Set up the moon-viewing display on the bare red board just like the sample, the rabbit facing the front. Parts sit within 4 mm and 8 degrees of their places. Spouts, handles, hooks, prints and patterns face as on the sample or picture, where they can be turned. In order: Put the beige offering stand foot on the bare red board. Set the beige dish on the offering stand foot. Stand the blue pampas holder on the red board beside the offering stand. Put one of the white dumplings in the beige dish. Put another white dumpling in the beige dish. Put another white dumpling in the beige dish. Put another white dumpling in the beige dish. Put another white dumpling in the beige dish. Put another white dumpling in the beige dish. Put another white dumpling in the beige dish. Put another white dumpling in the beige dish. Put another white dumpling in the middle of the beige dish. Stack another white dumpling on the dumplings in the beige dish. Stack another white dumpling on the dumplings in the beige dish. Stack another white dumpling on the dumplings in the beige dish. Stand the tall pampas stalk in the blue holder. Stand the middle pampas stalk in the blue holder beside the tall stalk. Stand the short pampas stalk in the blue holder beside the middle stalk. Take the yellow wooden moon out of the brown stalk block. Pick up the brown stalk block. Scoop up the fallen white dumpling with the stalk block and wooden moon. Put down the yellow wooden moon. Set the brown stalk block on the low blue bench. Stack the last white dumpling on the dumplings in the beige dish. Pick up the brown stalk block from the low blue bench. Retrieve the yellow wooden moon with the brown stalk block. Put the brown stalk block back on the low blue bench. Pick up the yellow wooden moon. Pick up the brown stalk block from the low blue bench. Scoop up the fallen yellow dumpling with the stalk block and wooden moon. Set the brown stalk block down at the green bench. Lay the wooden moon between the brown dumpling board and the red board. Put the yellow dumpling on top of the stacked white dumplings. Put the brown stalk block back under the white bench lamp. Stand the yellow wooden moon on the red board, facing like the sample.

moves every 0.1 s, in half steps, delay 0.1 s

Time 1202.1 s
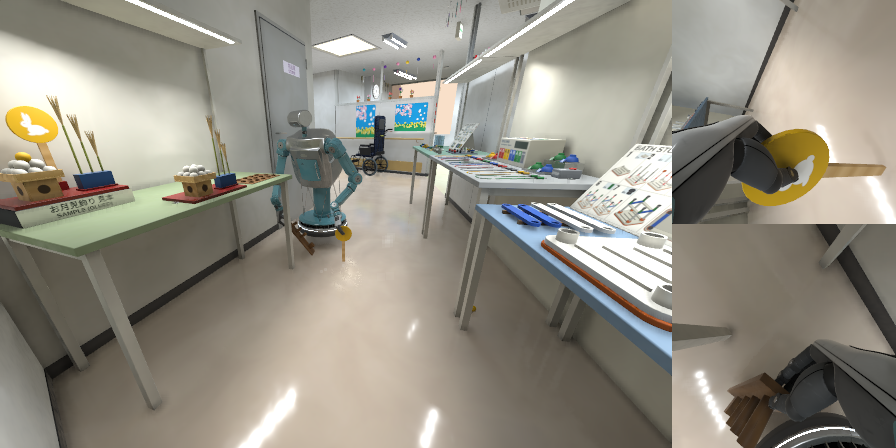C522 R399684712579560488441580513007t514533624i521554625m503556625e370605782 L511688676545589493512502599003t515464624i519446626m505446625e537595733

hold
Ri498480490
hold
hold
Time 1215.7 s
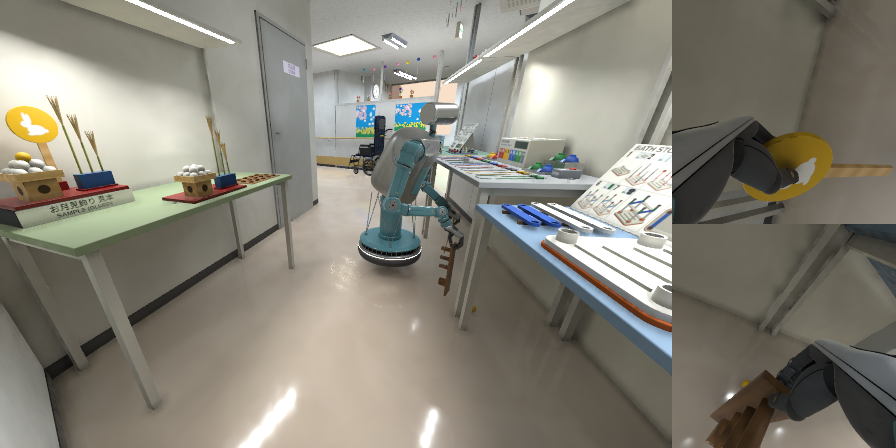C522 R672663565502600506577502436006t515533624i522554625m505555625e579602579 L720673680518588544409498542003t514465624i519447626m504446625e668596731

R529498489500512500500
R546498485500518500500
R555500480500522502500
R561498480500524502500e574514509
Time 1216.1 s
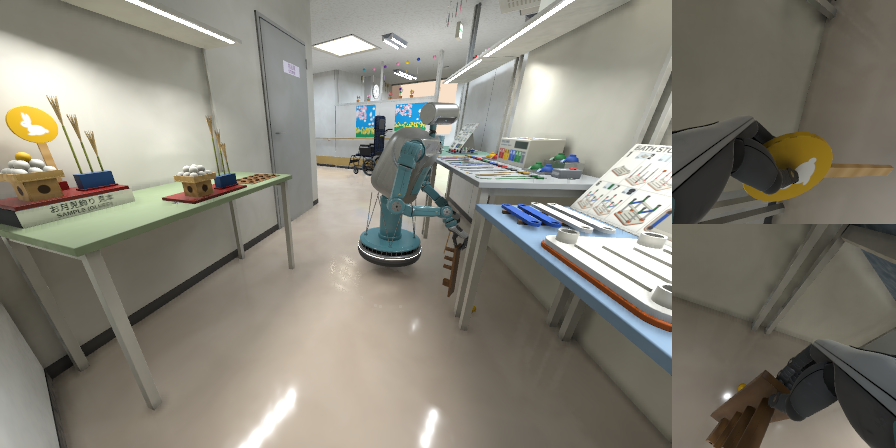C522 R679663562502600506570502429006t515533624i522554625m505555625e586605582 L721673680518588544409498542003t514465624i519447626m504446625e668596731

R561498480500524502500e574508486
R562498478500524500500e573502472
R562500478500524500500e574496466
R562498478500524500500e576490466
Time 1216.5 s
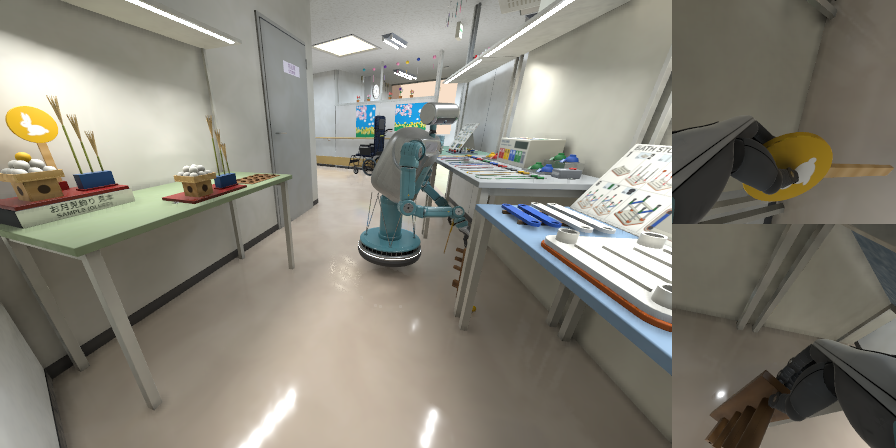C522 R692663558502600505557503418006t515533624i522554625m505555625e602607580 L721673680518588544409498542003t514465624i519447626m504446625e668596731

R560498475500524502500e578486469
R554498466500520500500e570484475
R547500458500514500500
R537500456
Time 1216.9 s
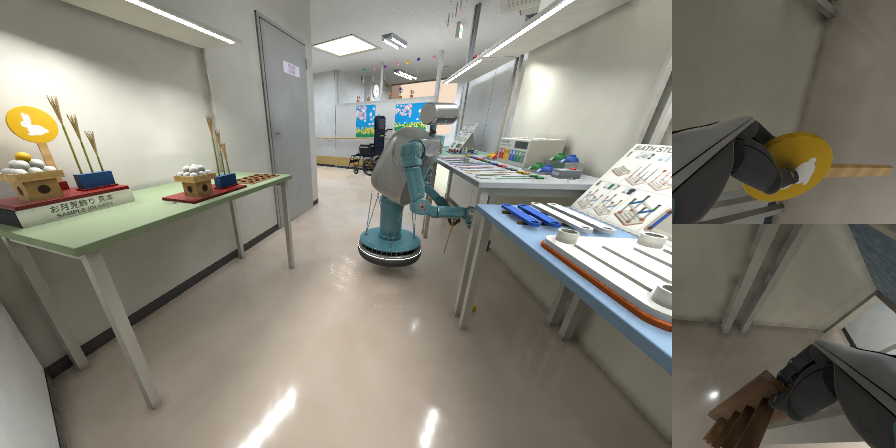C522 R704663552502600505543503410006t515533624i522554625m505555625e618604574 L721673680518588544409498542003t514465624i519447626m504446625e668596731

R527500458500502500500
R520500459
R518500461
R518500463
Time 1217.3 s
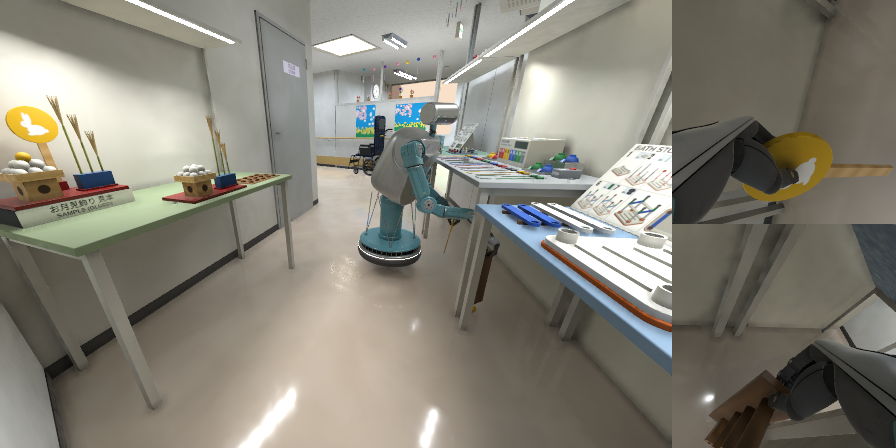C522 R710664543502600505541503409006t515533624i522554625m505555625e626601571 L721673680518588544409498542003t514465624i519447626m504446625e668596731

R518498463
R518502463
R515508464
R511518476
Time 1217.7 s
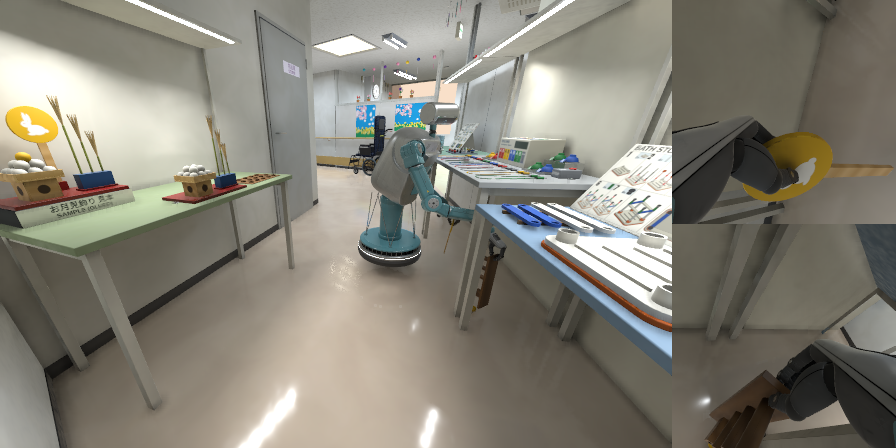C522 R714665535502600505541503409006t515533624i522554625m505555625e631598568 L721673680518588544409498542003t514465624i519447626m504446625e668596731

R506526489
R503532496
R500530498
R500528500
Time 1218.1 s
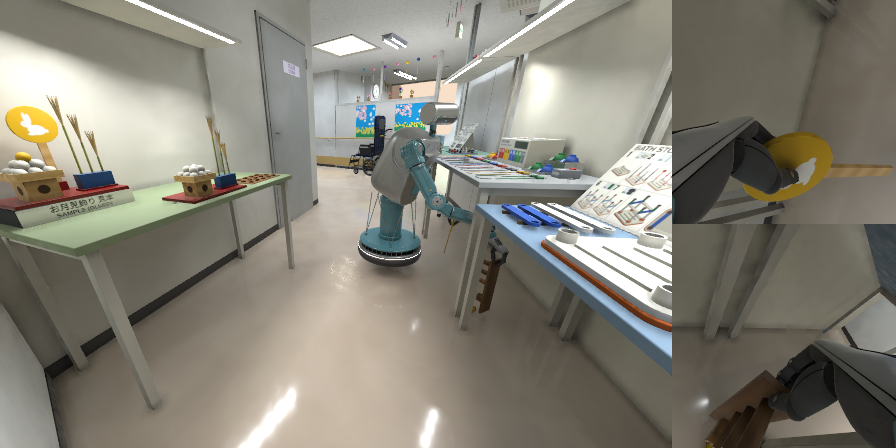C522 R715671532502600505541503409006t515533624i522554625m505555625e636596568 L721673680518588544409498542003t514465624i519447626m504446625e668596731

R500522500
R500512500
R500504500
hold
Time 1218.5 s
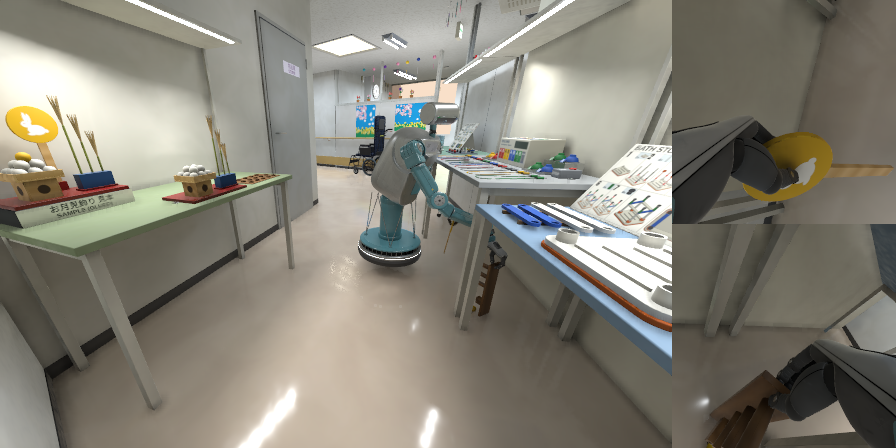C522 R715675532502600505541503409006t515533624i522554625m505555625e639594568 L721673680518588544409498542003t514465624i519447626m504446625e668596731

hold
hold
hold
R498498500
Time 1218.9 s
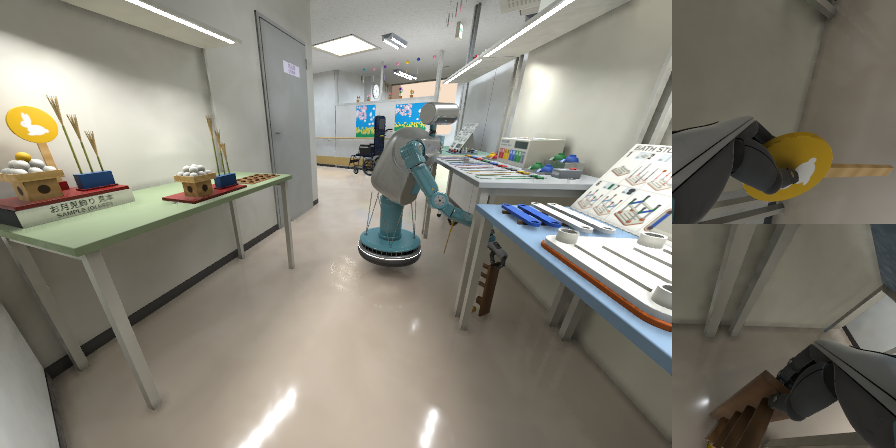C522 R715675532502600505541503409006t515533624i522554625m505555625e639594568 L721673680518588544409498542003t514465624i519447626m504446625e668596731

R498498502
hold
hold
hold
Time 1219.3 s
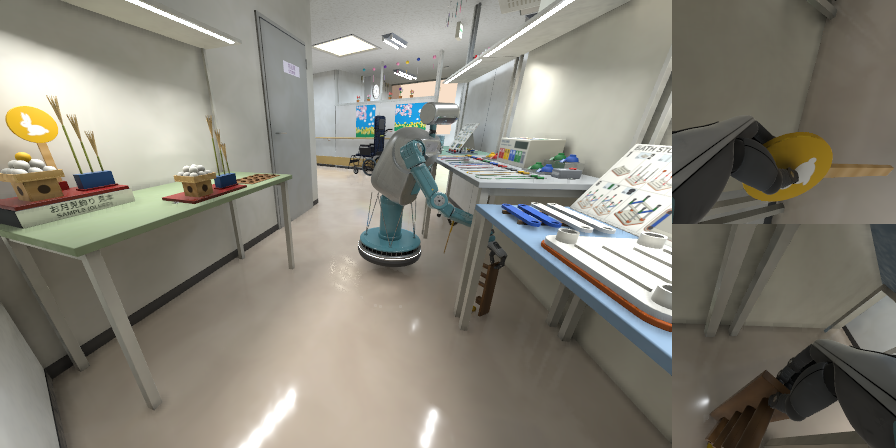C522 R715675533502600504541503409006t515533624i522554625m505555625e639595569 L721673680518588544409498542003t514465624i519447626m504446625e668596731

R495502505502500502500
R487506512
R487506516502500502500
R489502514502500502500
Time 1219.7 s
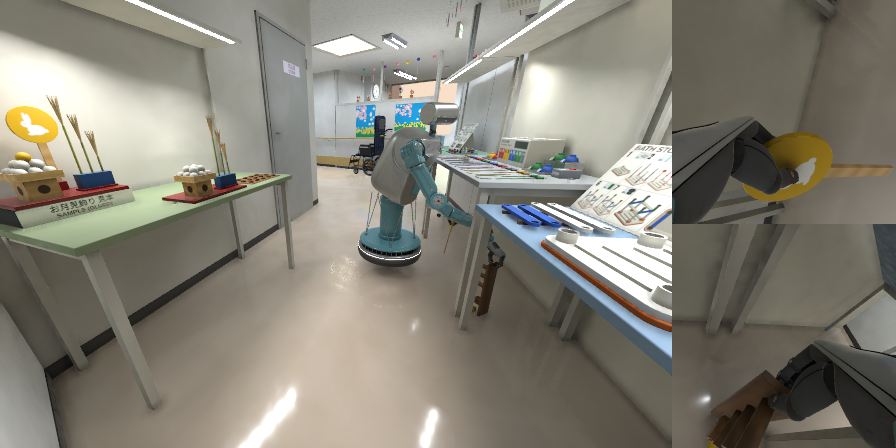C522 R713676534501600505541504409006t515533624i522554625m505555625e638595569 L721673680518588544409498542003t514465624i519447626m504446625e668596731

R494500511502500502500
R494500509
R495498513
R493498517
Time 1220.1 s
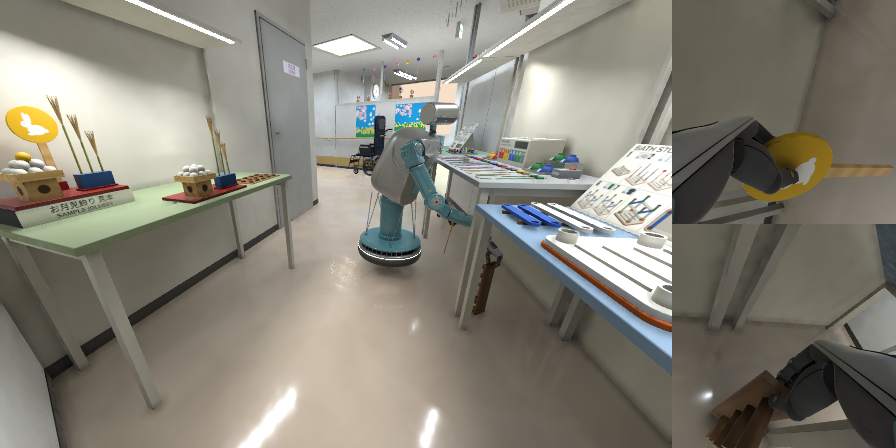C522 R711677537500600506541505409006t515533624i522554625m505555625e636597570 L721673680518588544409498542003t514465624i519447626m504446625e668596731

R490498520
R489498522
R489498522
R489498522
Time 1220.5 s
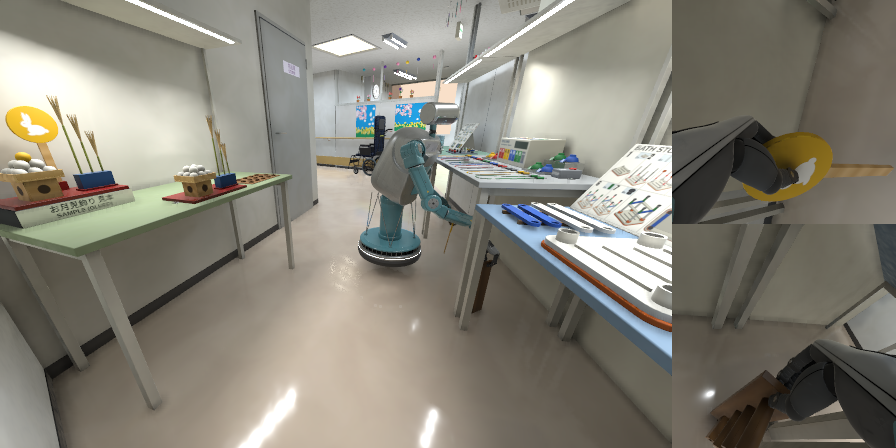C522 R709677541500600506541505409006t515533624i522554625m505555625e632599572 L721673680518588544409498542003t514465624i519447626m504446625e668596731

R489498522
R489498522e485506503
R491498523e485506503
R489498522
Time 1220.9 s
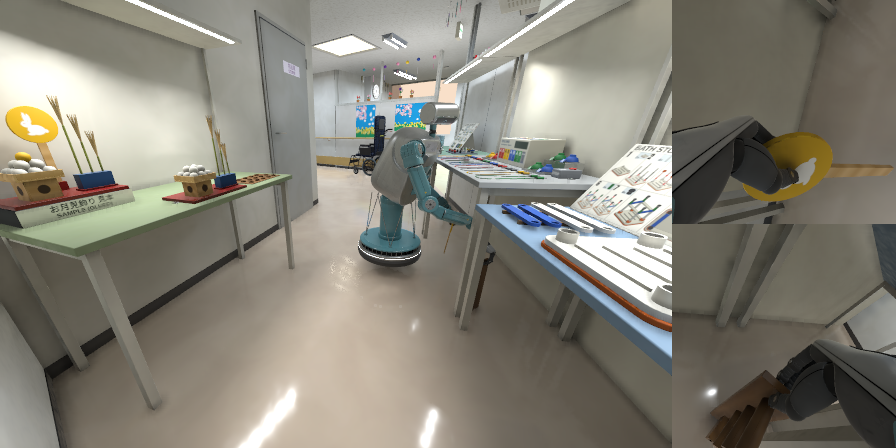C522 R707677546500600506541505409006t515533624i522554625m505555625e629601573 L721673680518588544409498542003t514465624i519447626m504446625e668596731

R489498522
R489498522
R489500522
R489498522
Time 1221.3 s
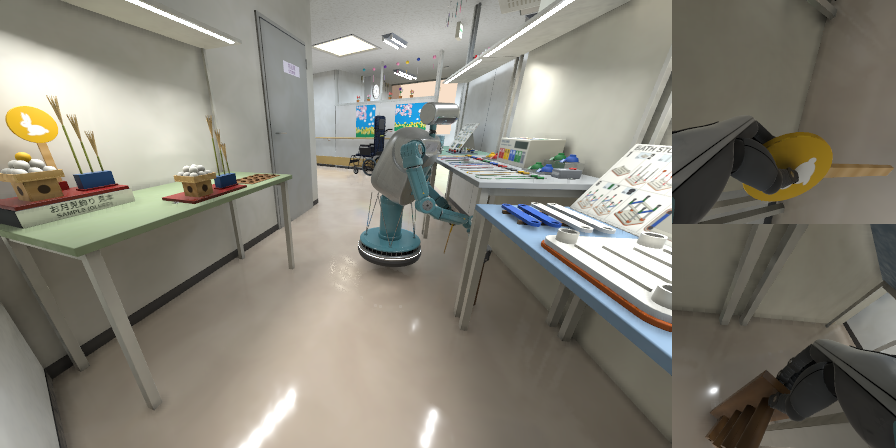C522 R705677551500600506541505409006t515533624i522554625m505555625e625602575 L721673680518588544409498542003t514465624i519447626m504446625e668596731

R489498522
R489498522
R489500524
R491498525
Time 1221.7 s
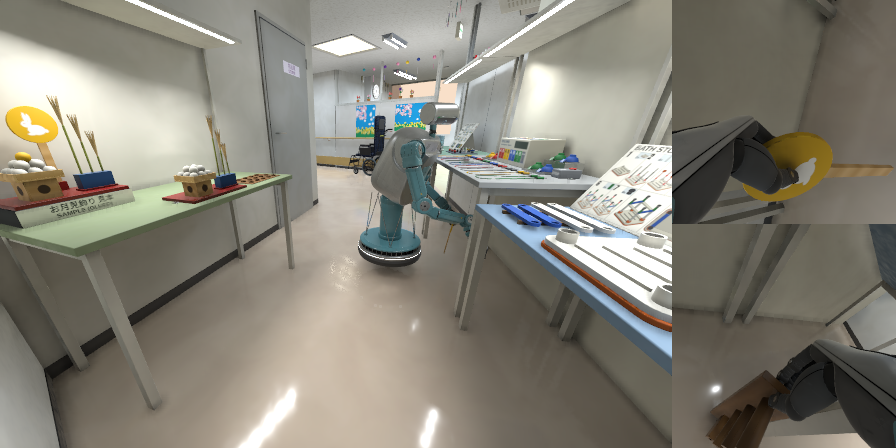C522 R702677555500600506541505409006t515533624i522554625m505555625e622604578 L721673680518588544409498542003t514465624i519447626m504446625e668596731

R489498522
R489498522t505528489i497475487
R489498522
R489498522
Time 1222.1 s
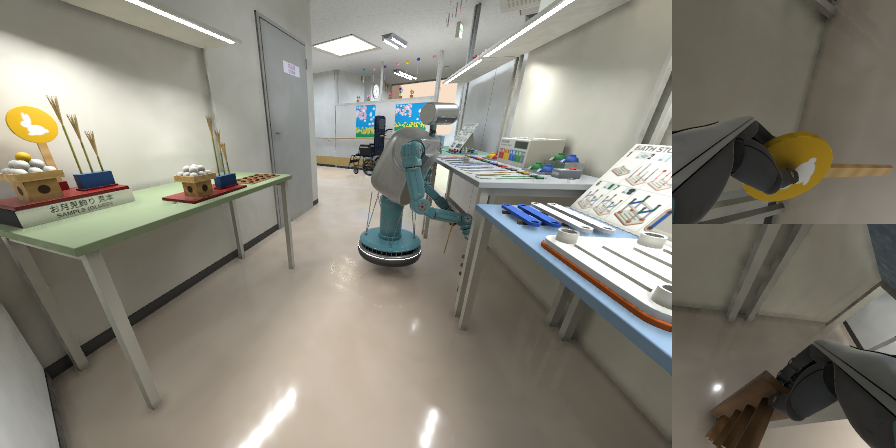C522 R700677560500600506541505409006t515533624i522553625m505554625e620605580 L721673680518588544409498542003t514465624i519447626m504446625e668596731

R489498522
R489498522
R489500524t506530487i498477487
R491498523
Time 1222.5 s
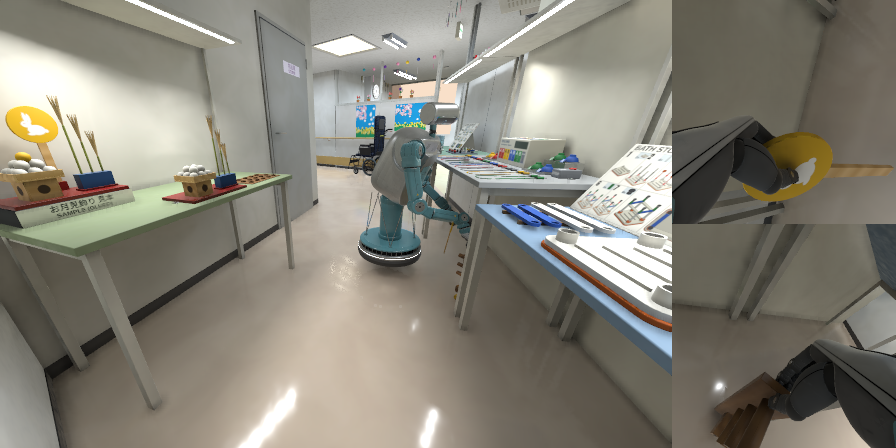C522 R698677565500600506541505409006t514532624i521553625m505554625e617606583 L721673680518588544409498542003t514465624i519447626m504446625e668596731

R489498522
R489498522
R489498522e491502504
R489498522
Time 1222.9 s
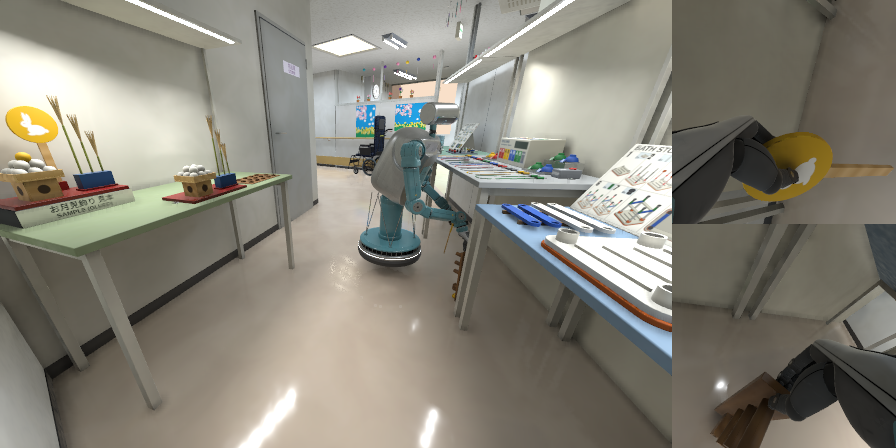C522 R696677570500600506541505409006t514532624i521553625m505554625e615606585 L721673680518588544409498542003t514465624i519447626m504446625e668596731

R489500522
R489498522
R489498522
R489498522
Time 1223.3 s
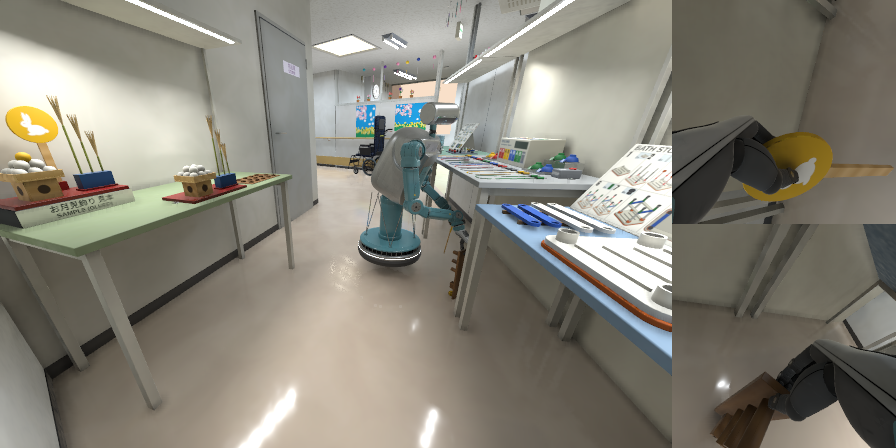C522 R693677575500600506541505409006t514532624i521553625m505554625e613607587 L721673680518588544409498542003t514465624i519447626m504446625e668596731

R489498522
R490498520
R493500515
R496498507
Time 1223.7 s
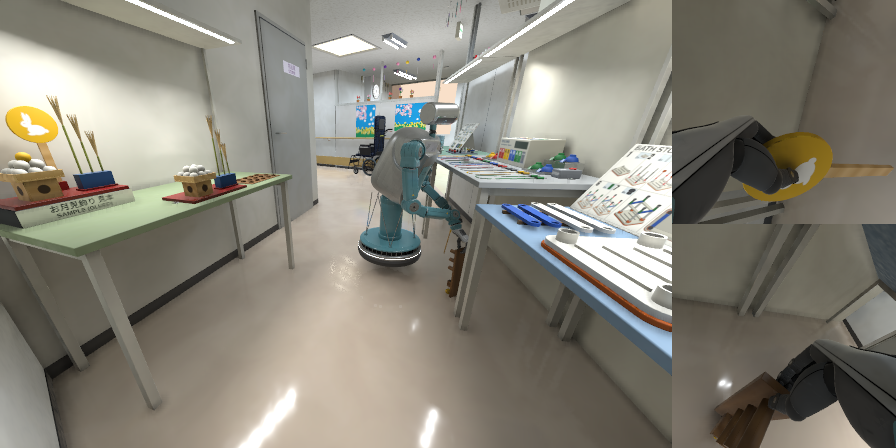C522 R691677579500600506541505409006t514532624i521553625m505554625e610607589 L721673680518588544409498542003t514465624i519447626m504446625e668596731

R497498505
R497498505
R498498508
R499498506
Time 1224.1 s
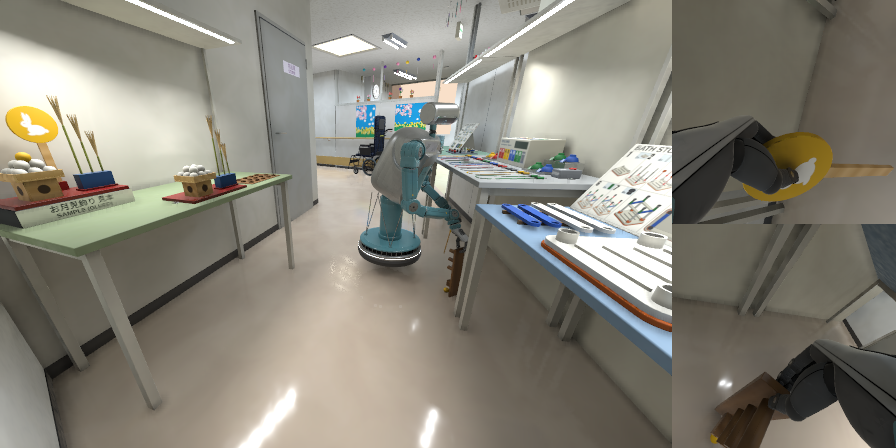C522 R690677580500600506541505409006t514532624i521553625m505554625e610607590 L721673680518588544409498542003t514465624i519447626m504446625e668596731

R497498505
hold
hold
hold
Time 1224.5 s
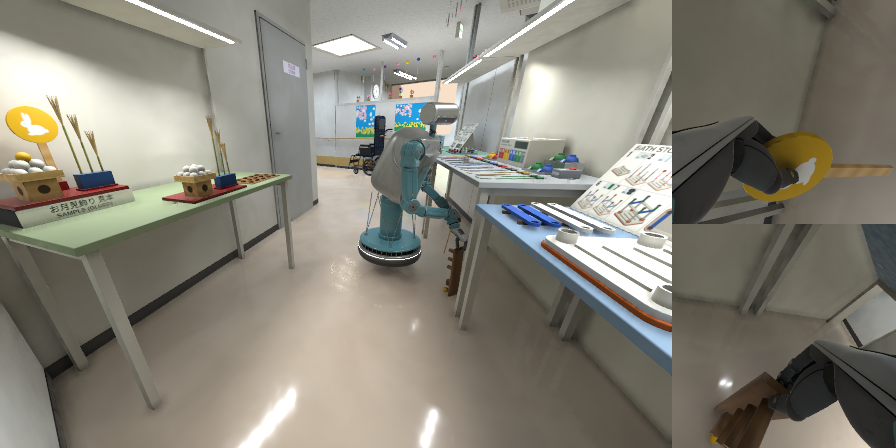C522 R690677581500600506541505409006t514532624i521553625m505554625e609607591 L721673680518588544409498542003t514465624i519447626m504446625e668596731

hold
R502498500500494500500
R502498500502488502500
R504498501502478502500
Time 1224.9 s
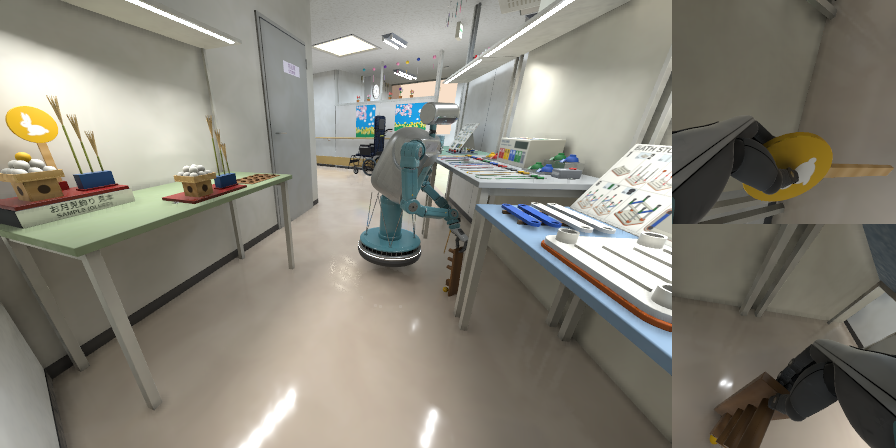C522 R690677581500600506544506410006t514532624i521553625m505554625e609607591 L721673680518588544409498542003t514465624i519447626m504446625e668596731

R506498499502468502500
R506498501504462503500
R506496501504462503500e494496458
R506496501502460502500 Lt501475490m500506497
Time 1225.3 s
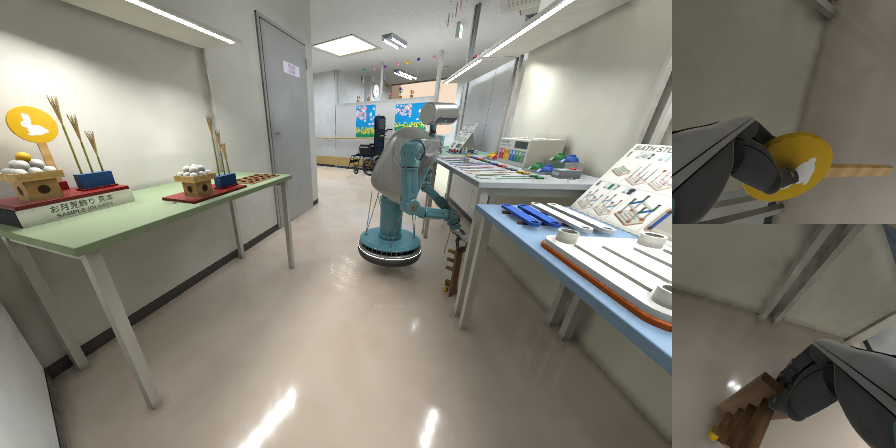C522 R691677582496600507563508423006t514532624i521553625m505554625e607607586 L721673680518588544409498542003t514465624i519447626m504446625e668596731

R504498503502460502500
R503498505502460502500
R503498505502462502500
R503498505500464500500
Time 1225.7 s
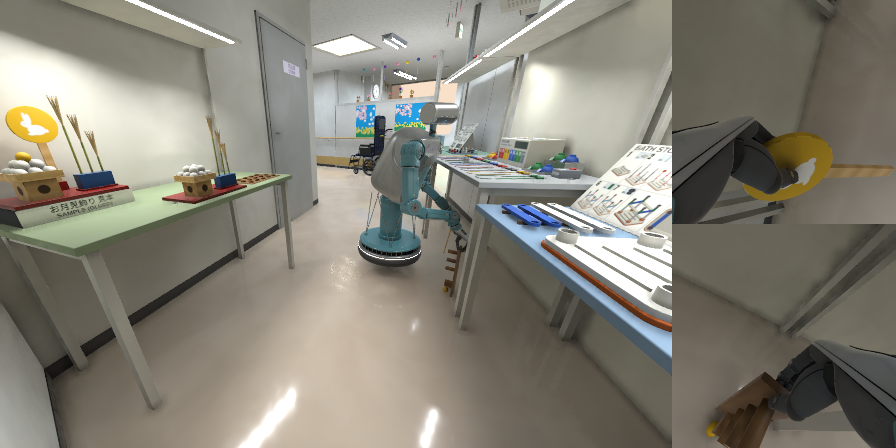C522 R692676582492600506583510444006t514532624i521553625m505554625e606606577 L721673680518588544409498542003t514465624i519447626m503446625e668596731

R503498505500468500500
R497498505500480500500
R495498503500490500500
R493498505502496500500
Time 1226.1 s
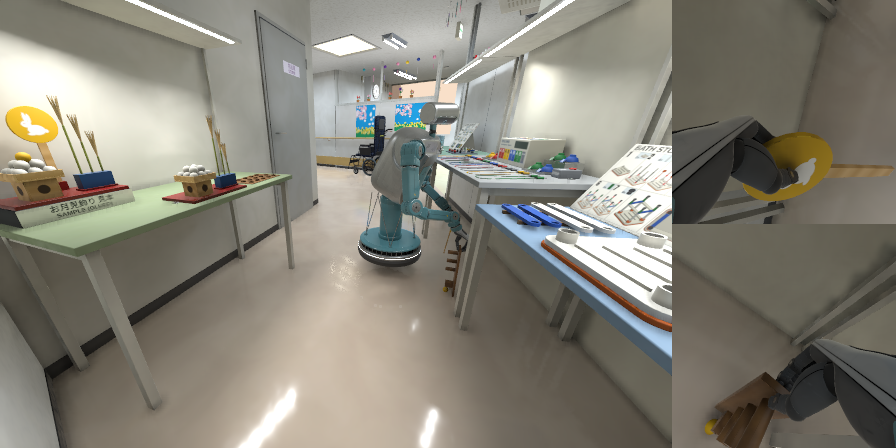C522 R692676583491600504592510461006t514532624i521553625m505554625e606605572 L721673680518588544409498542003t514465624i519447626m503446625e668596731

R493498505
R493498503
R494498501
hold
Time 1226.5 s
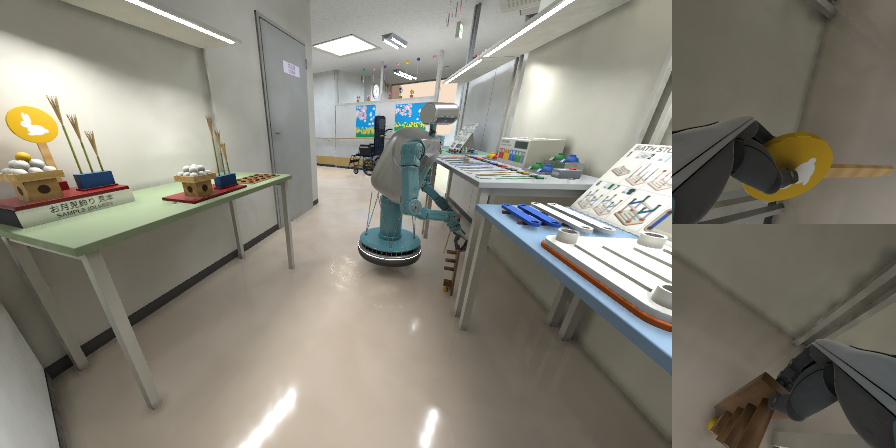C522 R690676584491599505592510462006t514532624i521553625m505554625e605604571 L721673680518588544409498542003t514465624i519447626m503446625e668596731

hold
hold
hold
B499500500
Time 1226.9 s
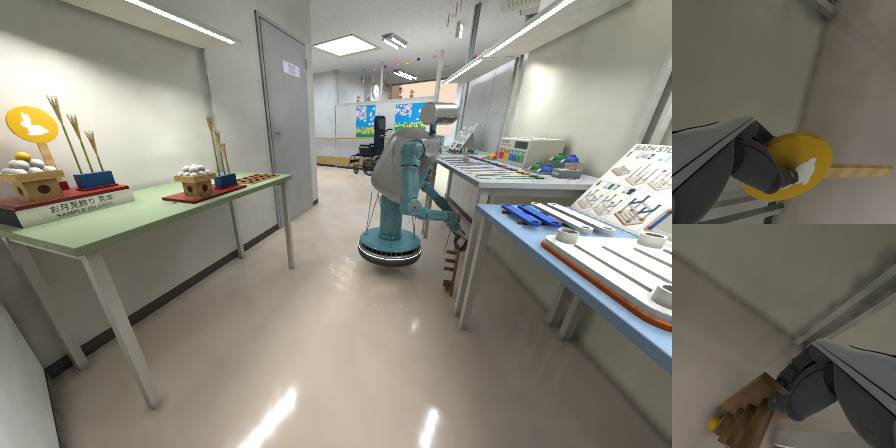C522 R690676584491599505592510462006t514532624i521553625m505554625e604604571 L721673680518588544409498542003t514465624i519447626m503446625e668596731

B498500500
B497499500
B497499500
B496499500
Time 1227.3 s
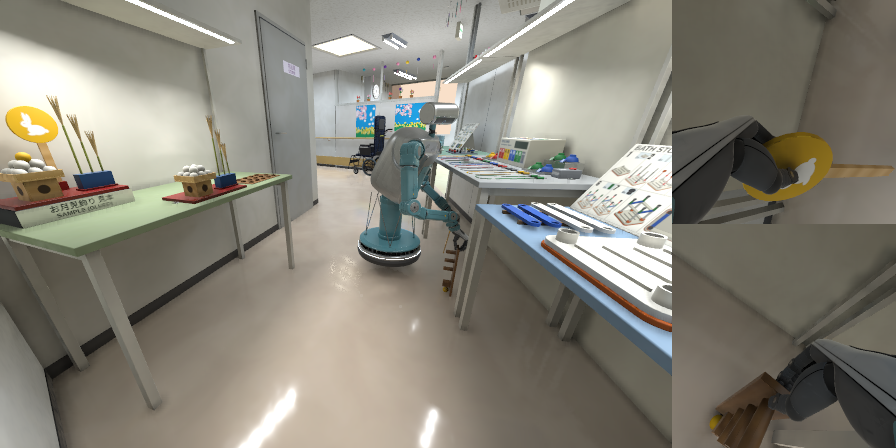C522 R689676584491599505592510462006t514532624i521553625m505554625e603604571 L720673680518588544409498542003t514465624i519447626m503446625e667596731

B496499500
B495499500
B494499500
B493498500
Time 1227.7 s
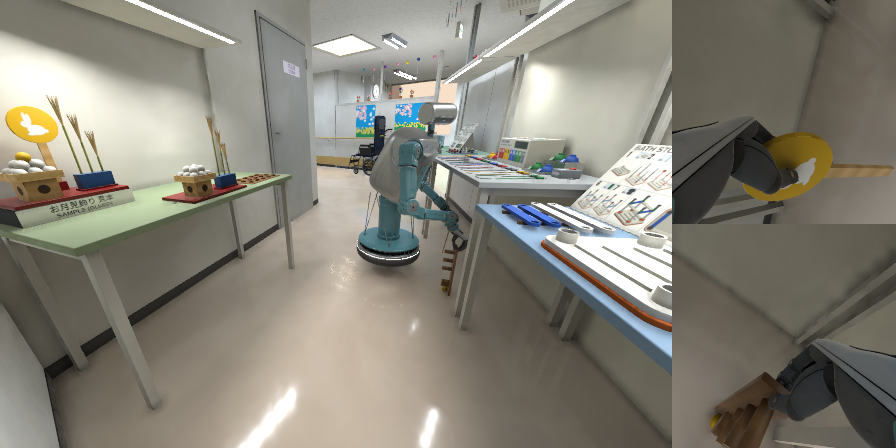C522 R687676585491599505592510462006t514532624i521553625m505554625e602604572 L718673681518588544409498542003t514465624i519447626m503446625e665596732

B492498500
B492498500
Rt507530487i498478488m499492495 B491498500
B491498500
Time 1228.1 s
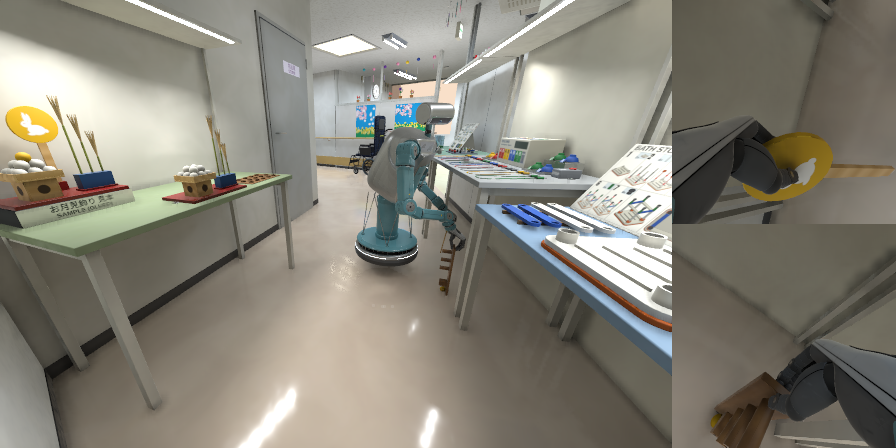C522 R684676586491599505592510462006t514532624i521553625m505554625e598604573 L714673682518588544409498542003t514465624i519447626m503446625e662596733

B490498500
Rm501493496 B489498500
B488497500
B488497500
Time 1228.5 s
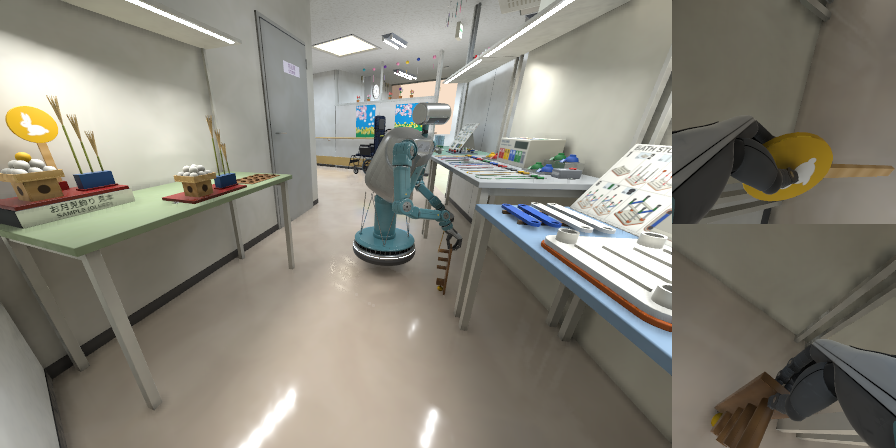C522 R679676588491599505592510462006t515532624i522552625m504554624e594604575 L710673684518588544409498542003t514465624i519447626m503446625e658596735

B488497500
B487497500
B487497500
B486497500
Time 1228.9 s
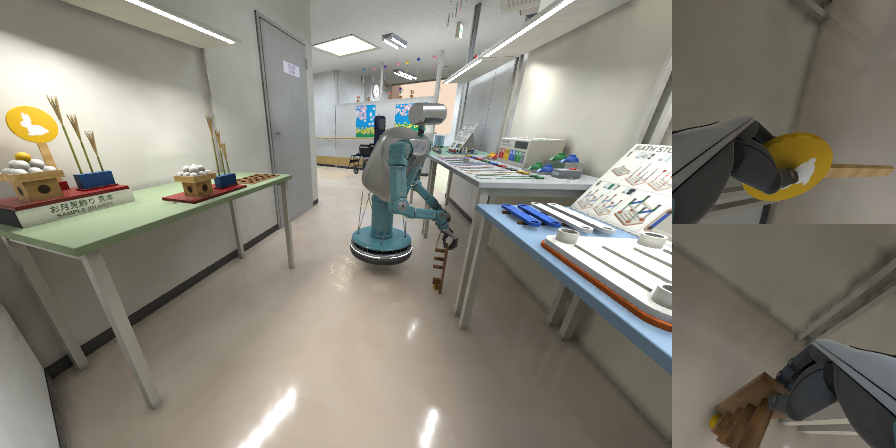C522 R674676590491599505592510462006t515532624i522553625m504554624e589604577 L705673686518588544409498542003t514465624i519447626m503446625e653596737

B486497500
B485496500
B485496500
B485496500
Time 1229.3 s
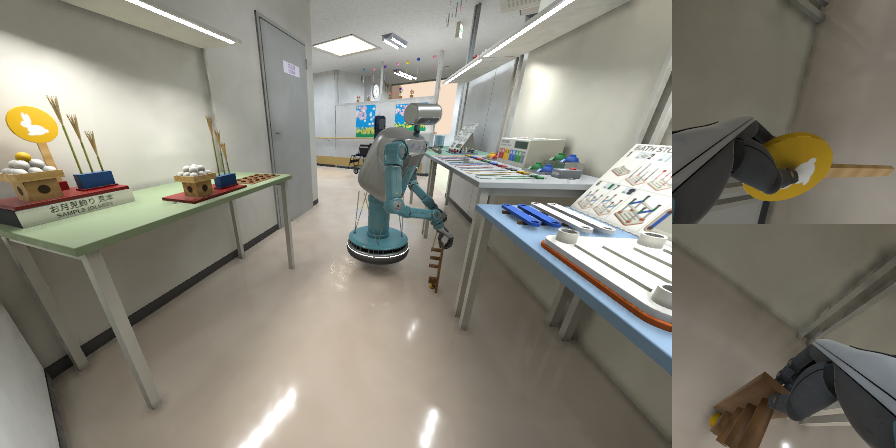C522 R668676592491599505592510462006t515532624i522553625m504554624e583604579 L699673688518588544409498542003t514465624i519447626m503446625e647596739

B485497500
B484497500
B483496500
B483496500
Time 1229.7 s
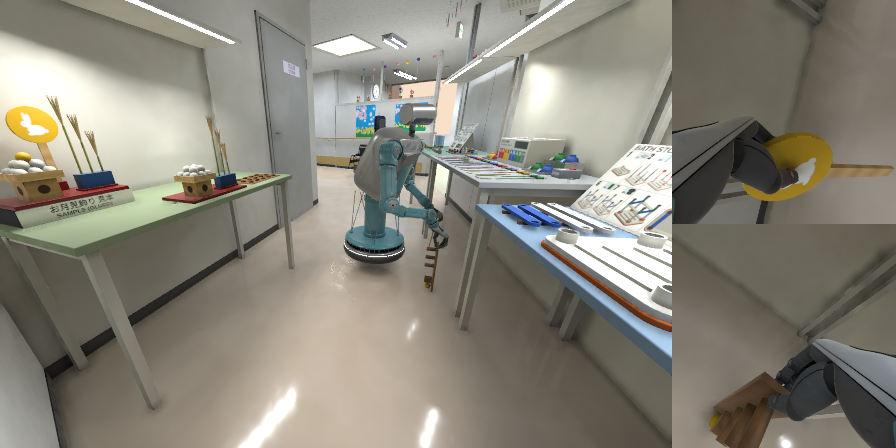C522 R661676595491599505592510462006t515532624i522553625m504554624e577604582 L692673691518588544409498542003t514465624i519447626m503446625e640596741

B484496500
B484496500
B483496500
B483496500
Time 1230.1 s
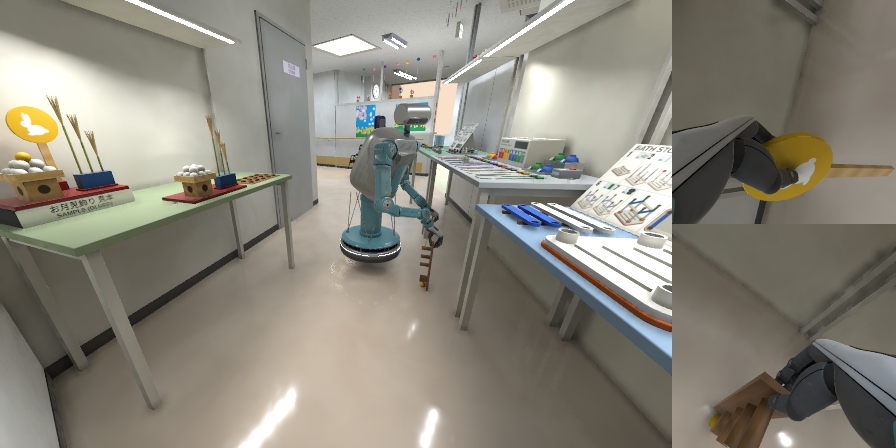C522 R654676598491599505592510462006t515532624i522553625m504554624e569604584 L685673693518588544409498542003t514465624i519447626m503446625e633596744

B483496500
B483496499
B483496499
B484496500
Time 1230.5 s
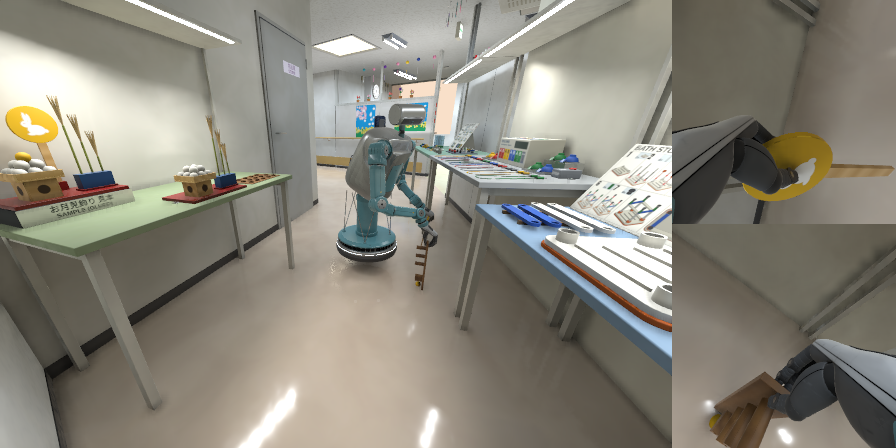C522 R647676600491599505592510462006t515532624i522553625m504554624e562604587 L678673696518588544409498542003t514465624i519447626m503446625e626596747

B484496501
B484496500
Rt506531487i497478488m500493497 B484496500
B484497500
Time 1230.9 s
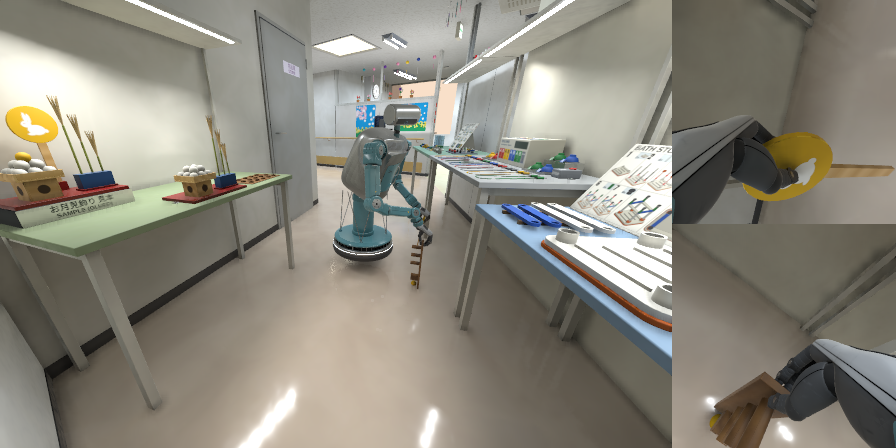C522 R640676603491599505592510462006t515532624i522553625m504554624e555604590 L671673698518588544409498542003t514465624i519447626m503446625e619596749

B484497500
B485496500
B485496500
B485497500
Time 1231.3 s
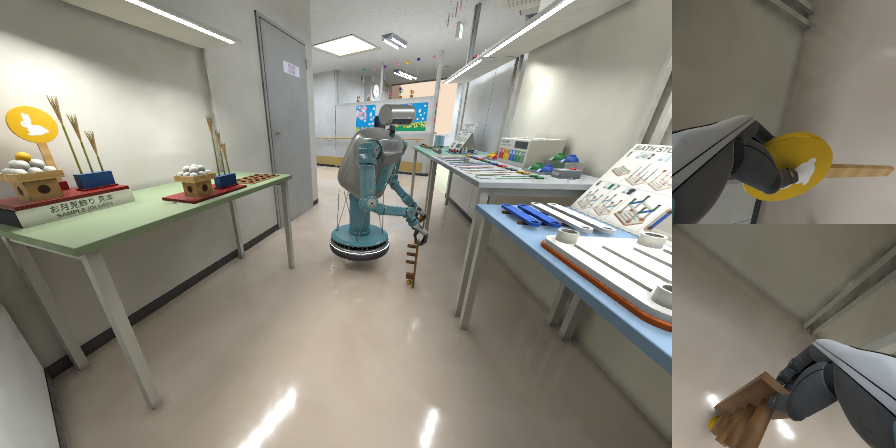C522 R633676605491599505592510462006t515532624i521553625m504554624e548604592 L664673701518588544409498542003t514465624i519447626m503446625e612596752

B486497500
B487497500
B487497500
B487497500
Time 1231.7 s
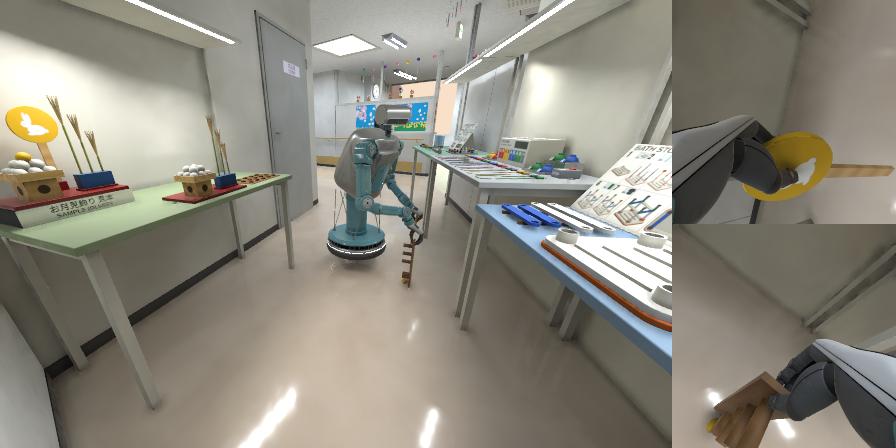C522 R628676608491599505592510462006t515532624i521553625m504554624e543604595 L658673703518588544409498542003t514465624i519447626m503446625e606596754

B487497500
B488497500
B489497500
B490497500
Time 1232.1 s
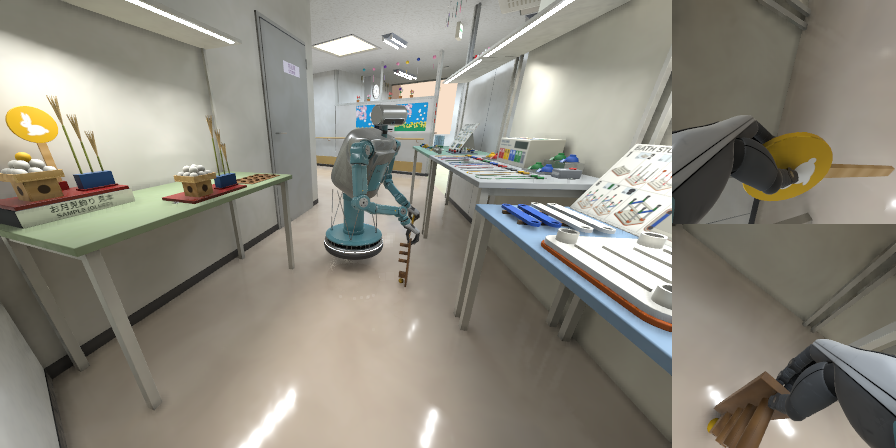C522 R622676610491599505592510462006t515532624i521553625m504554624e537604597 L653673705518588544409498542003t514465624i519447626m503446625e601596756

B490498500
Rt505531487m501494497 B490498500
B491498500
B492498500
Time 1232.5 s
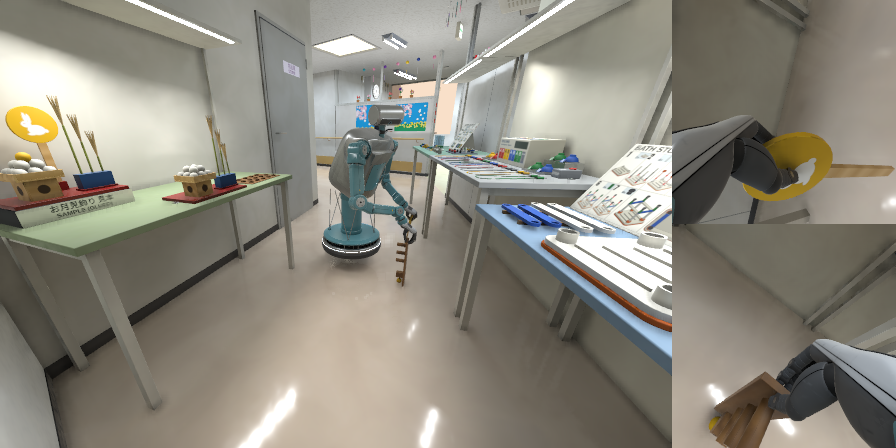C522 R618676611491599505592510462006t514532624i521553625m504554625e533604598 L649673707518588544409498542003t514465624i519447626m503446625e597596758

B493498500
B494498500
B494499500
B495499500
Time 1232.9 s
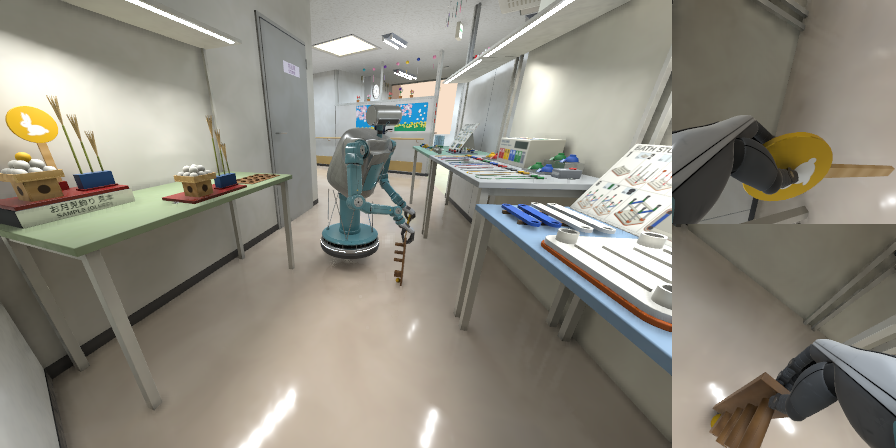C522 R615676612491599505592510462006t514532624i521553625m505555625e530604599 L646673708518588544409498542003t514465624i519447626m503446625e593596759

B496499500
B496499500
hold
B498500500
